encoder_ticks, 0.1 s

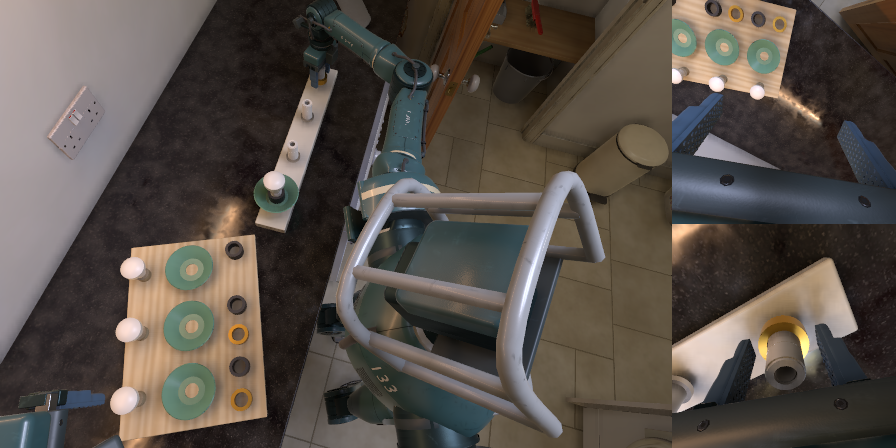R joints 99 113 -99 61 -94 87 -15, 111 -775 56, -2 -2 -100, -60 -80 3, 58. L joints 152 5 -135 51 -24 110 -148, 447 102 476, 0 0 -100, 0 100 0, 110. Torso joints 423. Base. Camera 227 49 903, -11 -38 -92, -99 12 7
3173,3339,919,2740,978,3038,1875,58,3778,2104,516,2630,1772,3295,364,110,423,0,0,2048

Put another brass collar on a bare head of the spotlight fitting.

3140,3340,1004,2751,964,3092,1879,58,3778,2104,516,2631,1772,3295,364,110,423,0,0,2048
